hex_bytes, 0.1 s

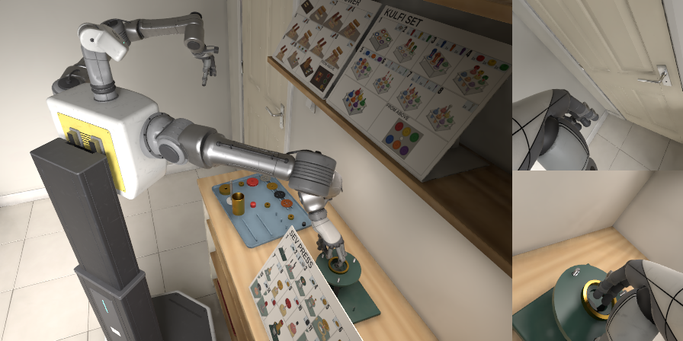R 264 967 825, 1 100 -3, 55 -3 -83, 72, tips 11 7 134, 25 95 135, 7 95 136, -11 43 71. L -206 595 1514, 0 100 0, -16 0 -99, 104, tips 9 10 133, 25 -112 135, 6 -113 135, -11 -113 131. Base. Camera 1083, 0 59 81, 100 -1 0

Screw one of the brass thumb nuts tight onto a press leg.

8047FF7B580080080051E8048198008007EE800800800800800800800800800800800800800000800800800800800800800800800800800800800800800
